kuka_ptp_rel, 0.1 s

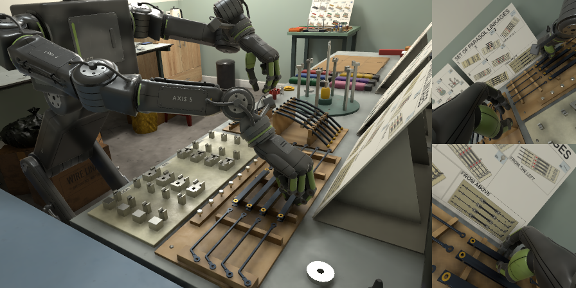R joints 73 1 -73 29 43 -48 38, 734 -72 24, 8 0 -100, 100 0 8, 8, tips 15 35 124, 24 57 125, 6 58 125, -10 40 64, -21 39 58. L joints 70 38 -58 106 48 -93 55, 542 161 174, 0 0 -100, -100 -1 0, 14, tips 15 -32 124, 24 -61 125, 6 -61 125, -10 -40 66, -21 -39 59. Torso joints 367. Base. Camera 934 -618 420, -52 74 -43, 83 56 -6

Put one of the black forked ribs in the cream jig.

R: PTP_REL {A1 0.10, A2 0.14, A3 0.02, A4 0.41, A5 -0.05, A6 -0.31, A7 0.16}
R: GRIP(0.0)
R: SET_ring({ring_x 0.0, ring_y 0.0, ring_z -1.6})
R: SET_little({little_x 0.2, little_y 0.1, little_z -1.5})
L: GRIP(14.0)
